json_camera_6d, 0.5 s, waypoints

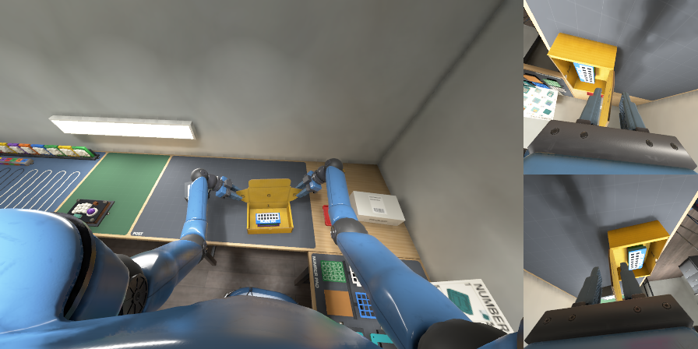R 192 89 900, -53 55 64, 2 77 -64, 35. L -116 104 899, 71 42 57, -6 -77 64, 34. Base. Camera 925, 0 -62 -78
{"right": {"position": [0.192, 0.089, 0.900], "rotation": [0.846, 0.328, 0.421, 0.020, 0.769, -0.639], "gripper": 0.035}, "left": {"position": [-0.116, 0.104, 0.899], "rotation": [-0.704, 0.485, 0.518, -0.056, -0.765, 0.641], "gripper": 0.034}, "base": [0.000, 0.000, 0.000]}

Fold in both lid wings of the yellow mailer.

{"right": {"position": [0.191, 0.090, 0.900], "rotation": [0.846, 0.324, 0.424, 0.020, 0.775, -0.632], "gripper": 0.000}, "left": {"position": [-0.117, 0.104, 0.900], "rotation": [-0.704, 0.481, 0.522, -0.056, -0.771, 0.634], "gripper": 0.000}, "base": [0.000, 0.000, 0.000]}
